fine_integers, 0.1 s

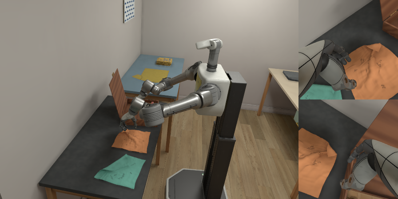R 536 -103 158, -22 16 -96, 96 -14 -24, 34, tips 13 16 134, 16 85 135, 7 47 80, -11 43 71. L 569 111 159, -26 -8 -96, -96 14 24, 54, tips 13 -16 134, 25 -86 135, 7 -85 135, -11 -86 131. Base. Camera 367 1496 1118, 5 -88 -46, -100 -8 4
53644,-10331,15834,-21911,-18664,946,3436,1285,1559,13390,1649,8537,13515,652,4693,8047,-1063,4342,7134,56867,11131,15900,19048,-21685,-1570,5362,1285,-1568,13408,2454,-8560,13521,673,-8540,13530,-1131,-8592,13109,0,0,0

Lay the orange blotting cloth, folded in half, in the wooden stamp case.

53633,-10335,15844,-21912,-18664,929,3433,1187,1566,13379,1651,8542,13513,653,4694,8071,-1063,4343,7202,56863,11132,15903,19051,-21691,-1578,5344,1274,-1611,13403,2453,-8576,13522,669,-8503,13525,-1129,-8609,13112,-227,-806,740
